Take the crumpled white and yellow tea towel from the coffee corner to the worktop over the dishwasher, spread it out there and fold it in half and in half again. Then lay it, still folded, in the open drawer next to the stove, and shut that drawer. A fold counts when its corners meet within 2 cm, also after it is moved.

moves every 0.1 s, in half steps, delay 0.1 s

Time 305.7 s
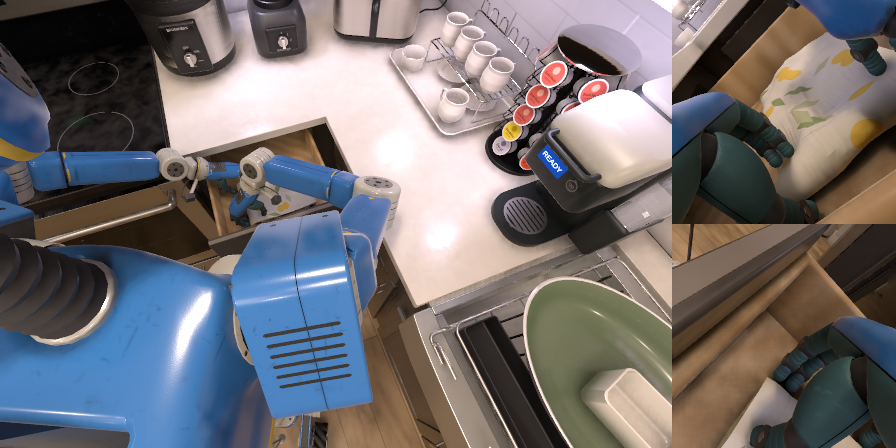C564 R436710358516598507409517461046t514516624i521577625m504577626e519639331 L423709386516598508409518461046t515484624i521423626m504423625e334623335

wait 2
R498500503t501500500
Li501499500
Rt501500500
R492502505
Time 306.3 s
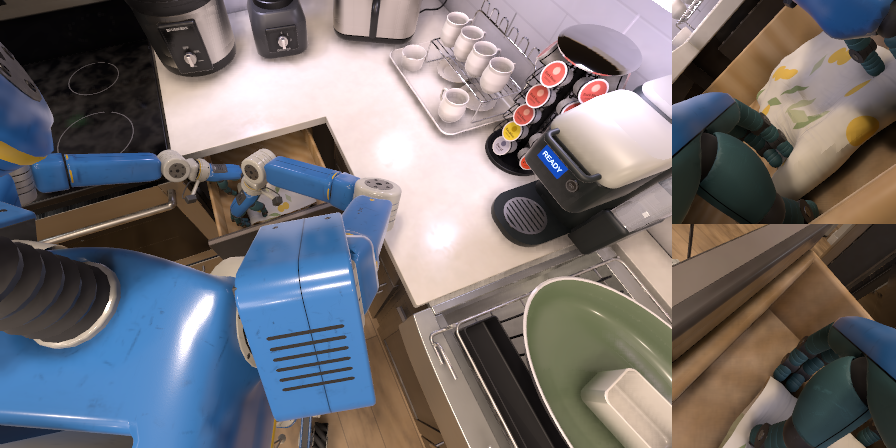C564 R437710358516598507409517461045t515517625i521577625m504577626e518639331 L423710385516598507409518461046t515484624i521423626m504423625e335624335

R491504506t501500500
R491502506
hold
hold
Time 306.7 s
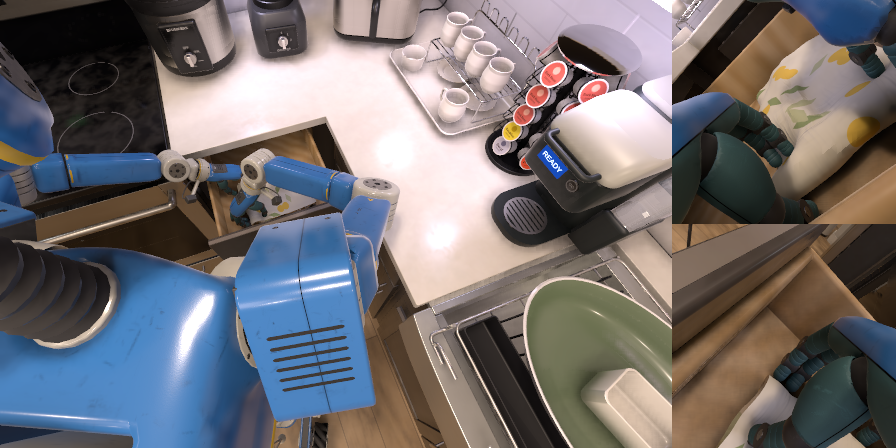C564 R436711359516598507409517461046t516516625i521577625m504577626e518639331 L423710385516598507409518461046t515484624i522423626m504423625e335624335

hold
Li500500499
Rt500503500i500497500m500497500 Lt500497500i500502500m500502500
R498502503t499505500i500495500m500494500 L492506502t500495500i500505500m500505500
R501502506i500495500 L495506504t500495500i500504500
R501502506t499505500i500495500m500494500 L497506505t500495500i500505500m500505500
R501502506t500505500i500495500m500494500 L499506506t500496500i500505500m500505500
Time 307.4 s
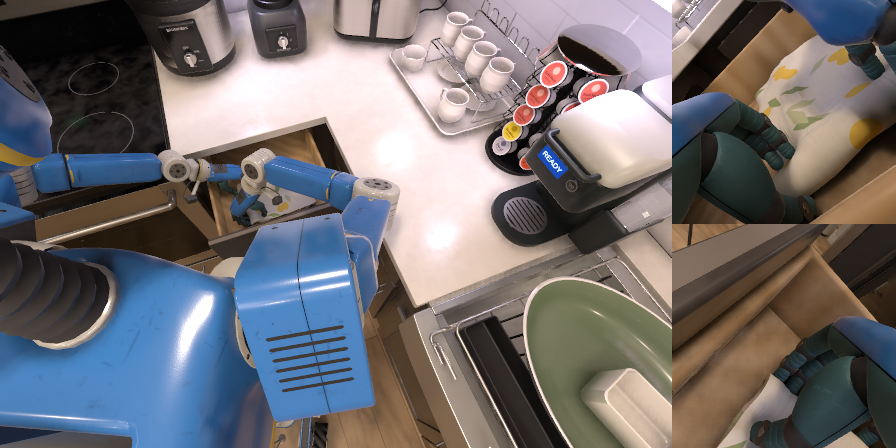C564 R437711359516598507409518461038t516519625i521572625m504572626e518639331 L423710385516598507410517461038t515480624i521426625m504427625e335624335

R503502507t500505500i500495500m500494500 L500506507t500496500m500505500
R503504507t499506500i500495500m500494500 L501504506t500496500i500505500m500505500
R504504505t499506500i500495500m500494500 L501504506t500496500i500505500m500505500
R504502505t499506500i500494500m500494500 L501504506t500495500i500505500m500505500
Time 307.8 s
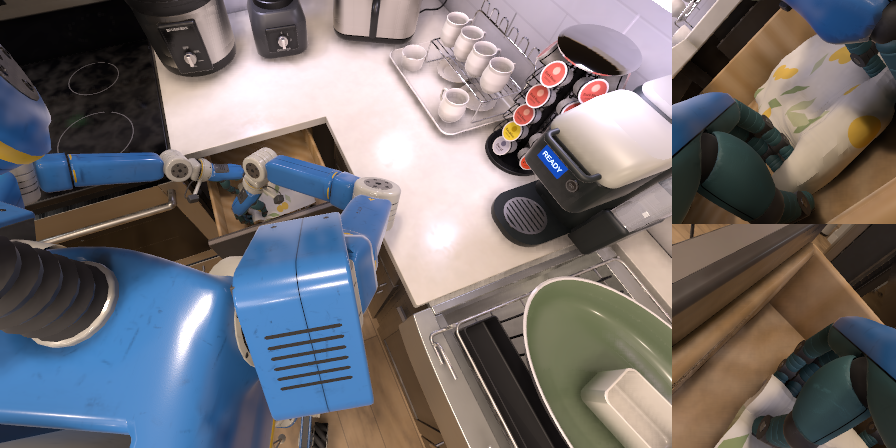C564 R437711360516598507409518461027t516524625i521566626m504565626e518639331 L424711386516598507410517461029t515475625i522431625m504432625e336625336

R505502503t499507500i500494500m500494500 L502504504t500495500i500505500m500505500
R507504504t499507499i500494499m500494499 L503504502t500495500i500506500m500505500
R507504504t499507499i500494500m500493499 L505504503t499495500i499506500m500505500
R508504503t499503499i500494500m500493499 L505504503t499495500i499506500m500505500
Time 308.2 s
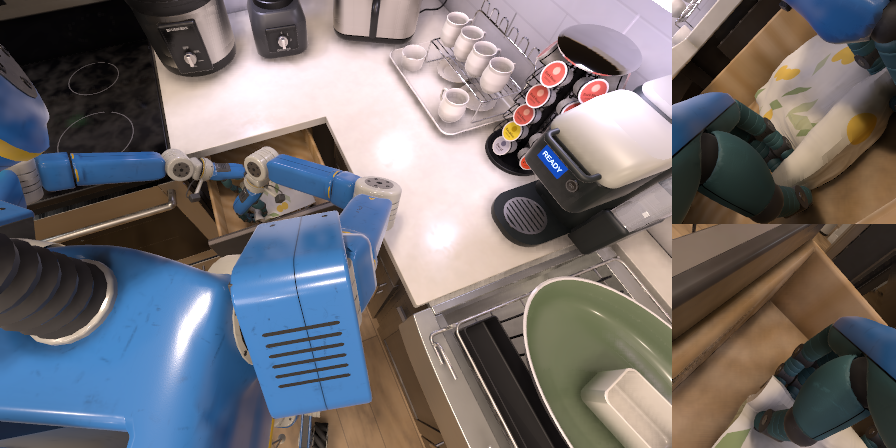C564 R438711361516598507409518461017t516528625i521560625m504559626e519639331 L425711387516598507410518461019t516471625i522436626m505437625e337625336

R508504503i500494500m500493499 L505506503t500494500i500507500m500505500
R510506504i500492499m500493499 L505506503t500494500i500507500m500505500
R510506504i500492499m501493499 L503506502t500493499i500507499m500505500
R510506504i499492499m501492499 L503508502t500497499i500503499m500506500
